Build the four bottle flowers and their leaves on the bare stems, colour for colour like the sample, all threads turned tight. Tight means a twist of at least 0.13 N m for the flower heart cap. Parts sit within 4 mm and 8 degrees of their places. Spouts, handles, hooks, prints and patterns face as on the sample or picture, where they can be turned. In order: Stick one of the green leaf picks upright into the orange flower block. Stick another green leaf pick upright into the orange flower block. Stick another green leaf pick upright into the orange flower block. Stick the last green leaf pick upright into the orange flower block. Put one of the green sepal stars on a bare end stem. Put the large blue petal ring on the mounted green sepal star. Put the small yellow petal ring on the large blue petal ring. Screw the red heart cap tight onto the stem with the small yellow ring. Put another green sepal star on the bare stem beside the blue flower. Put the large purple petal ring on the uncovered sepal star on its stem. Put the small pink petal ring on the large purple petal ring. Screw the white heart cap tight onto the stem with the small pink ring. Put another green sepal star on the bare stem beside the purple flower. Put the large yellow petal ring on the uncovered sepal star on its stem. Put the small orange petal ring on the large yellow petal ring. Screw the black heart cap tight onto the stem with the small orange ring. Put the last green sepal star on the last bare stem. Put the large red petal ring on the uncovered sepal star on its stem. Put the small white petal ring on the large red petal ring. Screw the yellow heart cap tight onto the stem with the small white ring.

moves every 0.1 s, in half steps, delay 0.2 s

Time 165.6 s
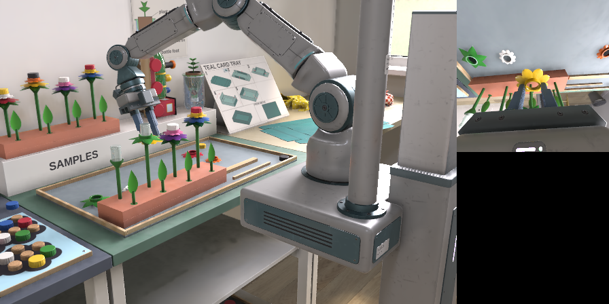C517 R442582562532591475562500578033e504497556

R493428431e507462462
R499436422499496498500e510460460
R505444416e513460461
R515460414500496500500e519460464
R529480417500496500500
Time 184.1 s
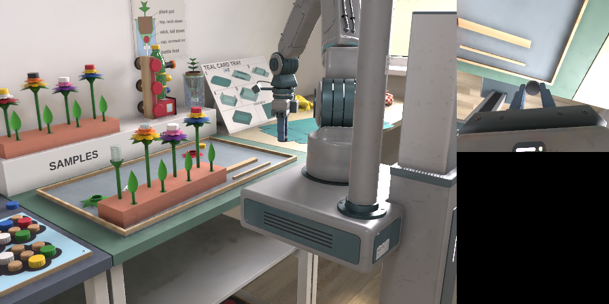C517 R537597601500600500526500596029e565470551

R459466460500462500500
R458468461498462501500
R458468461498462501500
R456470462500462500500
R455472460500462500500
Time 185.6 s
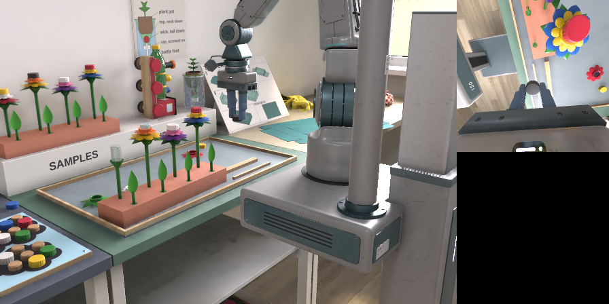C517 R500574568500600500426500567029e556460528

R450480463498462501500
R449482462500462500500
R449482462500462500500
R447482463500462500500
R447484463498462501500
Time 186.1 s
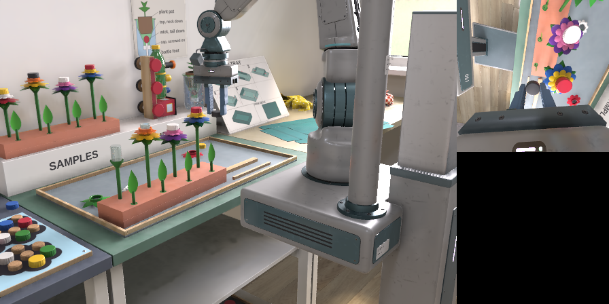C517 R486568557500600500407500536029e553460529

R447484463498462501500
R449484462500462500500
R447486463500462500500
R447486463500464500500
R447488463498462501500
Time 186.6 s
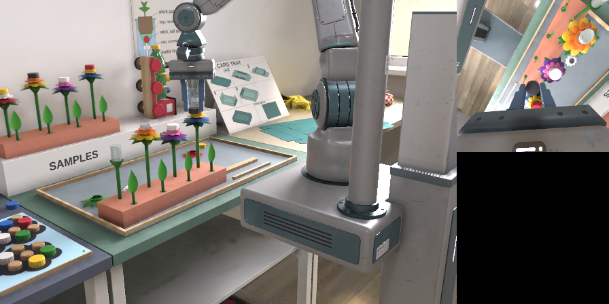C517 R472564546501600500400501500029e547463535

R447488463499462503500
R447488463500462500500
R444490462500462500500
R445496464500462500500
R449502466500464500500
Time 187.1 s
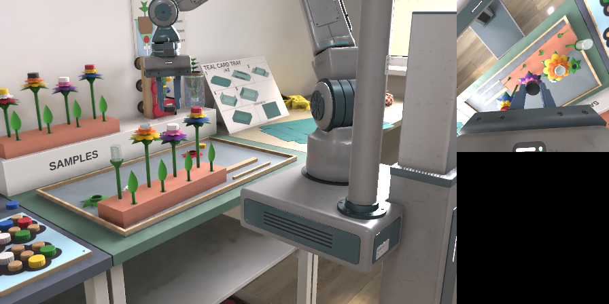C517 R457560536501600500407501464029e537468543

R456508469498466501500
R470516479498478501500
R486520490501490502500
R496518498501496502500
R499512498e495508510
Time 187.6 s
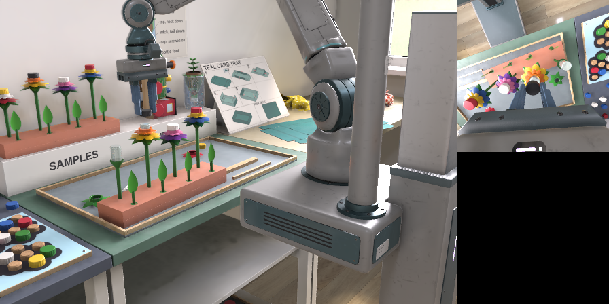C517 R446562528500600500420500440029e527474547

R500506500
R501504502
hold
hold
hold
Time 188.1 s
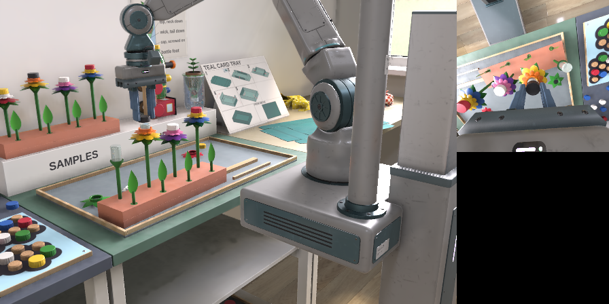C517 R446565528500600500421500439029e526475548

R502506499
R503512498
R502514499
R500512500500506500500
R500508500500530500500
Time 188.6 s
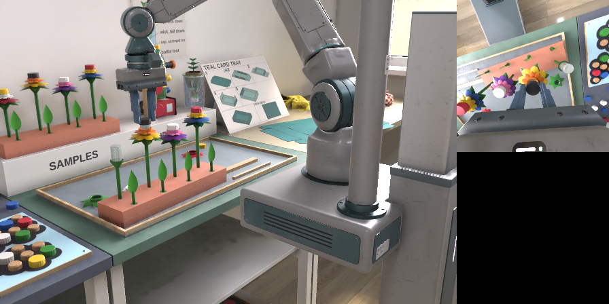C517 R446567528500600500421500439029e526476549

R500504500500560500500
R500504500500584500500
R500504500500600500500
R500504500500606500500
R500504500500608500500
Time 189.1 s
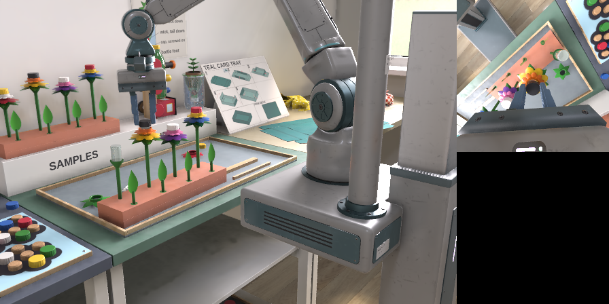C517 R446568528500600500400500494029e525472542

R500504500502608499500
R500504500502608499500
R501504502500608500500
R501504502500608500500
R501504502502608499500e497494478
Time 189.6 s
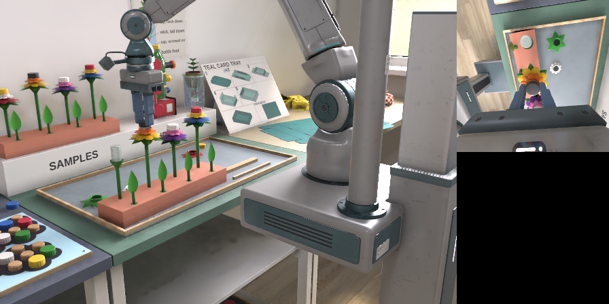C517 R446568528500600500442500581029e524468532

R503504501502608499500
R503504501502608499500
R503504501502608499500
R503504501502608499500
R503504501502608499500
